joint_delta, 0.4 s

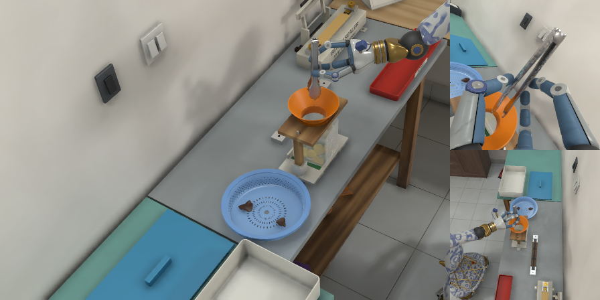R joints 18 34 61 117 -17 -34 68, 555 401 336, 60 79 -11, 80 -60 9, 26, tips 0 -30 147, 11 8 147, -16 10 146. Torso joints 492. Base. Camera -343 1258 1330, 60 -36 -72, -62 -78 -12

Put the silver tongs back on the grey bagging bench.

R502497503499501503502474t500517493i482489488m519488490 B500500500
